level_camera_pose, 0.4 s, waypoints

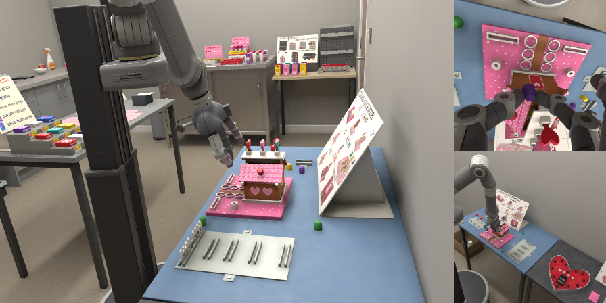R -31 395 1031, 31 94 11, 11 -15 98, 13, tips 0 -20 175, 30 94 176, 0 16 177, -30 95 176. Base. Camera 546, -3 34 94, 100 9 0
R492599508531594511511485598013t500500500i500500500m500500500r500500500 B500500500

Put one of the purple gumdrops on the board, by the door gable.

R496619509529595514502485599001t500508497m500487495
